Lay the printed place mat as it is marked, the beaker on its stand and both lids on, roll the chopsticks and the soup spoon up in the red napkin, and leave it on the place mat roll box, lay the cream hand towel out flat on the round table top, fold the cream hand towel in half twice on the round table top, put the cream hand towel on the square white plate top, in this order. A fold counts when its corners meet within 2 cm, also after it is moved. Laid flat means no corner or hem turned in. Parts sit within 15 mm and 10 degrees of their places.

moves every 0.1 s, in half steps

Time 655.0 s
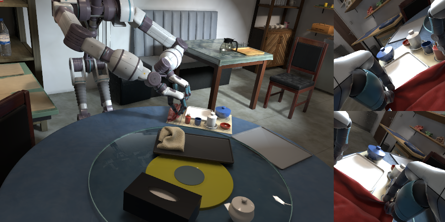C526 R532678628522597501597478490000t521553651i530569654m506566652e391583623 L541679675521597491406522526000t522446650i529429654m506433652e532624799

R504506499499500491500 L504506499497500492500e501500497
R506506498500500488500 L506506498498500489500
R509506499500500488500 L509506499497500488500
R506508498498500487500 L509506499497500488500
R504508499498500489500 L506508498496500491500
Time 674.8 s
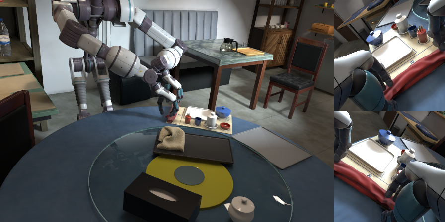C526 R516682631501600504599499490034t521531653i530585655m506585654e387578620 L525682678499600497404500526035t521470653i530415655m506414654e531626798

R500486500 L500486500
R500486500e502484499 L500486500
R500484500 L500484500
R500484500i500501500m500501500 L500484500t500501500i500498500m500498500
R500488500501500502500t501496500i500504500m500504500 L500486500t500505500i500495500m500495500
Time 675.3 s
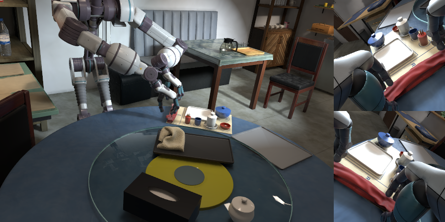C526 R516678631501600504599499490038t521529653i530588655m506588654e387575620 L525679679499600497404500526038t521471653i530413655m506412654e532625798

R502488499t501492500i500508500m500508500 L502486499t500508500i500492500m500492500
R503490501t500489500i500510500m500510500 L505490497498502501500t501510500i500490500m500490500
R507492503503498501500t500489500i500511500m500511500 L507494496t501511500i500489500m500489500
R508494505t500491500i500508500m500509500 L507496496498502501500t500509500i500491500m500491500
R509496503503500501500i500505500m500505500 L507496496498502501500i500495500
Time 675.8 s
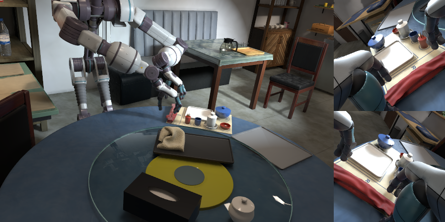C526 R517676631500600505600500490067t521515653i530602655m506602654e388574620 L526677678498600496404499528068t521486653i530398655m506398654e533624798

R509498503503500501500 L507496496497504502500
R509496503504498502500 L507496496t500501500
R508496505504498502500 L507498496499504503500
R508496502 L508498495499504503500
R507498500503500501500 L508496495
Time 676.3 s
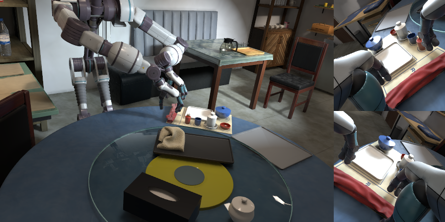C526 R519675632499600508600502491069t521513653i530603655m506603654e389575621 L528676676496600495405498531070t521487653i530397655m506397654e533622799

R507498503503500501500 L508496495497502502500
R507498503503500501500 L507496496497502502500
R507498503503498501500 L506498498
R507498503 L503498498498502501500
R504500502503500501500 L503498498
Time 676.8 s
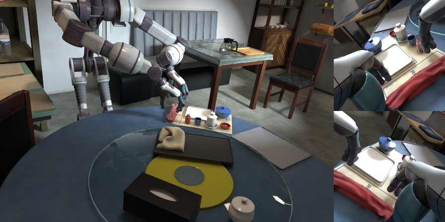C526 R521674633498599510600503492069t521513653i530603655m506603654e390577622 L529675676495600494405497532070t521487653i530397655m506397654e534621800

hold
R500500500
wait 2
R500506500 L499506498
R499512503501500497500 L499514498
R498522504499500496500 L499524498499502498500
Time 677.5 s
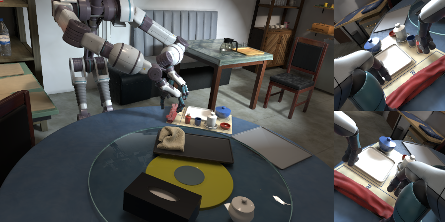C526 R521675633499599511600502492069t521513653i530603655m506603654e390578622 L529676675494600493405497532070t521487653i530397655m506397654e533621800

R498528504498500494500e497510499 L500528500e498504501
R496532505498500494500e497512499 L500530500499500496500e497506499
R497532507500500493500e496516501 L500528500
R498528504500500493500 L497528499
R498526504 L499524498499500498500
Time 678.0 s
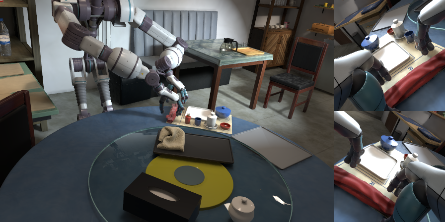C526 R521682634504599510600497492069t521513653i530603655m506603654e389582622 L529683675497600493406499533070t521487653i530397655m506397654e532623800

R498522501 L500522500
R500518500 L500518500
R500518500 L500516500
R501516502 L499516498
R497512499 L497514499
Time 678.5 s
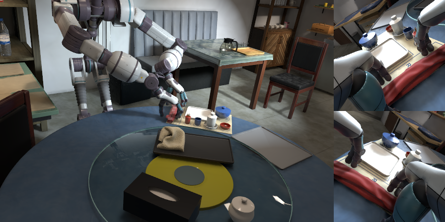C526 R520687635505599510600496492069t521513653i530603655m506603654e390585623 L529688675497600493406500533070t521487653i530397655m506397654e531625800

R493508500 L491510501
R488506500 L488504503
R485502503 L483502504
R482500502 L482502502m500501500
R482500502 L482502502
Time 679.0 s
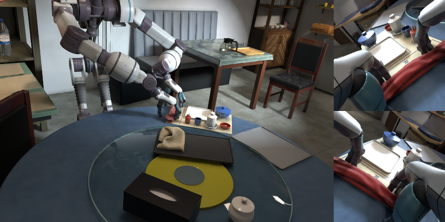C526 R518689635505599510600496492070t521513653i530603655m506604654e387586621 L526689675498600492406500533071t521487653i530397655m506396654e530627800

R484500501 L482502502m500502500
R483500504e488490493 L482502502
R482500502e488490493 L482502502
R482500502e488492493 L482502502
R482504502 L479502501
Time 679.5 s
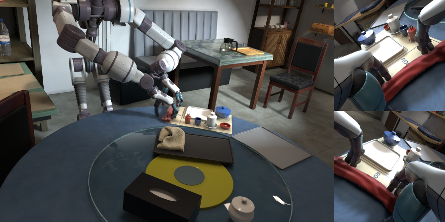C526 R514689635505599510600496492070t521513653i530604655m506603654e384584620 L522689676498600492406500533071t521488653i530396655m506396654e529628800

R483502504 L479502501i500501500m499502501
R483500504 L481500500
R482500502 L482502502
R486502500 L484502501
R491500501 L488502500
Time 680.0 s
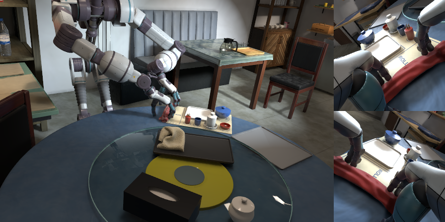C526 R509689636505599510600496492069t521513653i530603655m506603654e380584618 L518689676498600492406501533071t521488653i530397655m505396655e528630799

R497500502 Lm501503499
hold
L500502500
hold
hold
R502498499 L502498499
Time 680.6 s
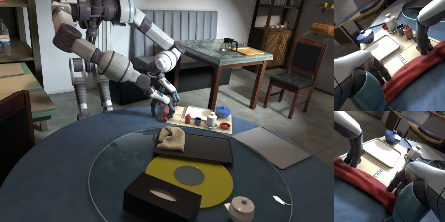C526 R509689636505599510600496492069t521513653i530603655m506603654e380584618 L516689676498600493406500533070t521488653i530397655m506398654e528630799

R502494499 L502494499
R504490499 L504490499m500499500
R504486499t500499500i500501500m500501500 L506486498t500501500i500499500m500497500e509488499
R504484499t500495500i500504500m500504500 L504484499t500505500i500495500m500494500
R503482501t500492500i500508500m500508500 L503482501500498500500t500508500i500492500m500491500
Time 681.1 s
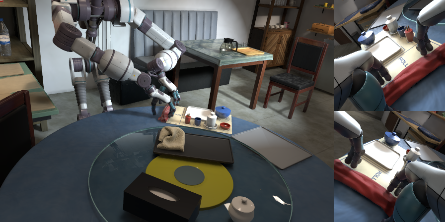C526 R509687636505599510600496492070t521513653i530604655m506604654e380582618 L517687676497600493406500533071t521488653i530396655m506396654e529629799

R500482500499502503500t500490500i500510500m500510500 L498484501t500510500i500490500m500489500
R497482499501502504500t500491500i500508500m500508500 L497482499500498500500t500508500i500492500
R497480499501502504500m500505500e503478498 L496480501500498500500
R497482502e502478499 L496480501500496500500
R494484502499502503500 L492486503
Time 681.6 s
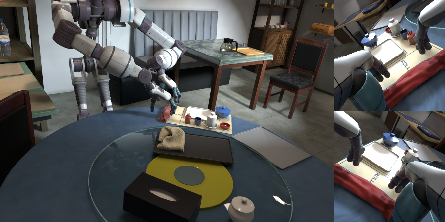C526 R509681636502599510600498491095t521500653i530615655m506616654e380578617 L517682676498600492405500531095t521500653i530385655m506385654e530628798

R489490502 L488490503
R483496504 L482498505
R482498505501500502500 L481498503
R479500504 L479502504
R480502506 L480502506
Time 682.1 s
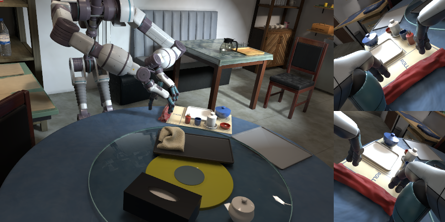C526 R505680637501599510599500490095t521500653i530615655m506616654e377576616 L513681677498600492405500530095t521500653i530384655m506385654e529629798

R480502506 L478502507
R480500506 L478502507
R479500504 L477502505
R480502506 L479502504
R484504505 L483504504
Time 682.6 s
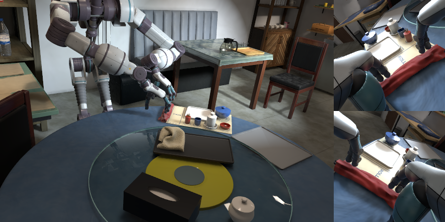C526 R500680638501599510599500490095t521500653i530615655m506616654e373576615 L507681679498600492405500530095t521500653i530384655m506385654e528631797

R488506503 L489506502
R494508502 L494508502
R497510499 L498510501
R500510500 L500512500
R500508500 L500508500
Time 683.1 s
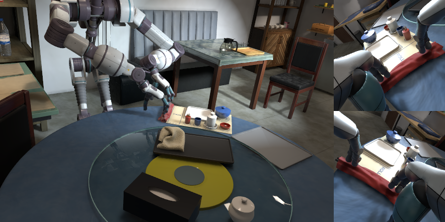C526 R498682639501599510599500490095t521500653i530615655m506616654e371578614 L506683679498600492405500530095t521500653i530384655m506385654e527633797

L500504500
hold
hold
R500502500e504496499 L500502500
R500504500e503496501 L500504500e503496498
R500506500 L500506500
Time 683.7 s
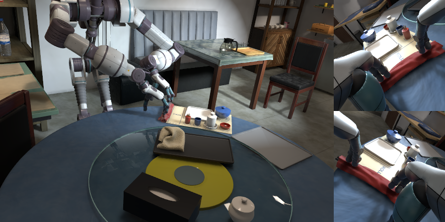C526 R498683639501599510599500490095t521500653i530615655m506616654e372578614 L505684679498600493405500530095t521500653i530384655m506385654e527633797

R500506500 L500506500
R500508500 L498508501
R500506500 L500506500
hold
hold
